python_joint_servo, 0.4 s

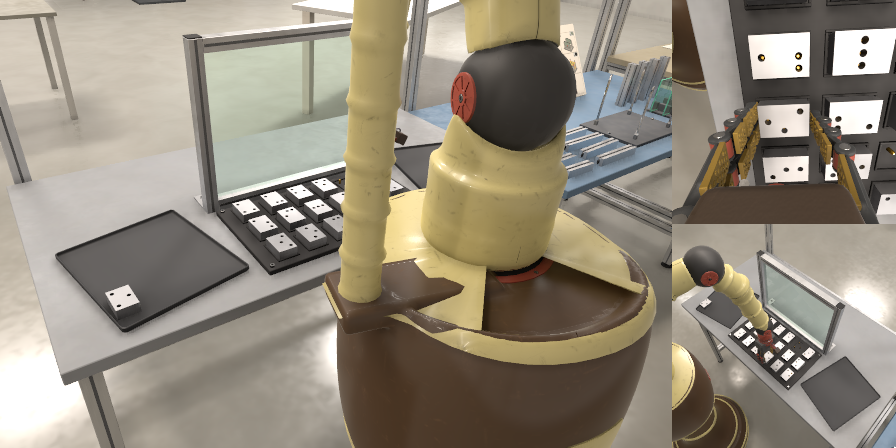R joints 4 24 47 93 1 16 -110, 504 -31 43, 0 0 -100, 96 27 0, 60. Torso joints 359. Base. Camera -433 364 648, 80 -28 -54, -31 -95 4
arm.servo_j([0.069, 0.413, 0.827, 1.620, 0.011, 0.273, -1.926])
arm.gripper.move(0.060)
torso.move(0.359)
base.move(0.000, 0.000, 0.000)

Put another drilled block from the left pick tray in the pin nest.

arm.servo_j([0.069, 0.417, 0.828, 1.618, 0.008, 0.273, -1.924])
arm.gripper.move(0.070)
